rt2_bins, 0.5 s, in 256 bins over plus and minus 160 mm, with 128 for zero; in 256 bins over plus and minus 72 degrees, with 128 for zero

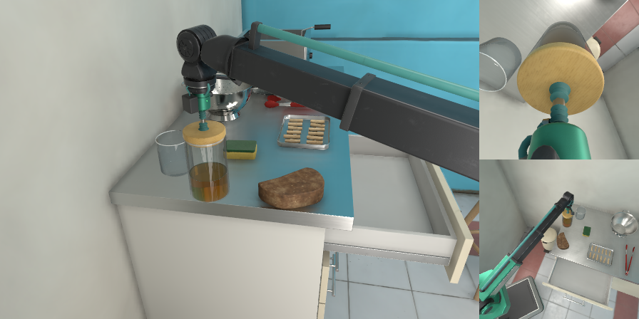R 873 376 1089, 5 1 -100, -99 -16 -5, 0. Camera 178 695 1440, 75 -44 -50, -53 -85 -4

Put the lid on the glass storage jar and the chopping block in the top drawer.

0 128 128 120 128 128 128 255
